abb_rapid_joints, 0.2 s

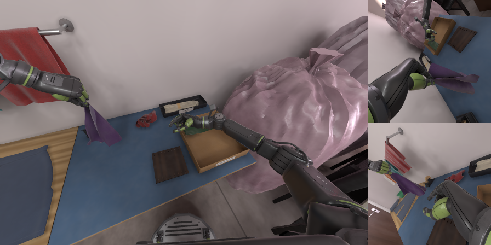R joints 52 29 -66 73 143 -46 -7, 496 29 980, -52 84 -16, 85 53 -1, 12, tips 15 28 125, 15 66 126, 6 44 74, -10 40 66, -22 39 59. L joints 113 73 -98 92 119 -71 -72, 494 360 1135, 38 11 -92, -14 99 6, 0, tips 16 -43 125, 17 -54 126, 6 -45 63, -10 -43 56, -22 -42 50. Torso joints 454. Base. Head -3 46. Camera 104 -2 1424, 69 -4 -72, -5 -100 0
T_ROB_R: MoveAbsJ [51.8,29.4,-65.6,73.3,143.1,-45.6,-6.7], vmax, fine, tool0;
T_ROB_R: g_MoveTo 12.3;
T_ROB_R: Set_thumb [14.9,27.7,124.5];
T_ROB_R: Set_index [15.1,66.4,125.5];
T_ROB_R: Set_middle [6.3,43.5,73.9];
T_ROB_R: Set_ring [-9.7,40.1,65.9];
T_ROB_R: Set_little [-21.5,38.8,59.4];
T_ROB_L: MoveAbsJ [113.4,73.2,-97.8,92.2,118.8,-70.8,-71.7], vmax, fine, tool0;
T_ROB_L: g_MoveTo 0.0;
T_ROB_L: Set_thumb [15.6,-43.3,125.5];
T_ROB_L: Set_index [16.5,-53.6,126.2];
T_ROB_L: Set_middle [6.1,-45.0,63.0];
T_ROB_L: Set_ring [-9.9,-42.9,55.7];
T_ROB_L: Set_little [-22.0,-41.9,50.4];
Set_torso [454.0];
Set_base [0.0,0.0,0.0];
Set_head [-2.9,46.1];

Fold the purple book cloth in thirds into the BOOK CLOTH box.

T_ROB_R: g_MoveTo 12.4;
T_ROB_R: Set_thumb [14.7,27.6,124.5];
T_ROB_R: Set_index [15.1,66.6,124.8];
T_ROB_R: Set_middle [6.1,43.0,73.6];
T_ROB_R: Set_ring [-9.8,40.0,66.0];
T_ROB_R: Set_little [-21.3,38.8,59.4];
T_ROB_L: MoveAbsJ [115.0,72.1,-95.9,96.6,117.5,-68.8,-63.6], vmax, fine, tool0;
T_ROB_L: Set_thumb [16.8,-65.6,116.8];
T_ROB_L: Set_index [20.0,-33.3,117.5];
T_ROB_L: Set_middle [6.1,-45.0,62.9];
T_ROB_L: Set_ring [-10.1,-43.2,55.6];
T_ROB_L: Set_little [-21.4,-41.3,50.8];
Set_base [-0.1,0.2,0.0];
Set_head [-3.0,46.1];
